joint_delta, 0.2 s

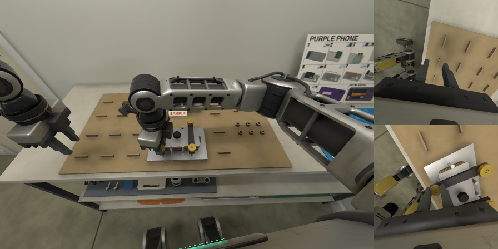R joints 72 10 -83 101 73 -97 18, 358 30 89, 0 0 -100, 94 -33 0, 23. L joints 92 67 -96 118 88 -86 -47, 383 279 133, 1 0 -100, 99 -14 1, 33. Torso joints 366. Base. Head -10 50. Camera 116 -13 475, 63 -11 -77, -17 -99 0

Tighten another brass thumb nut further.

R484499517504486482782493 L500500500501500500501500 B500500500
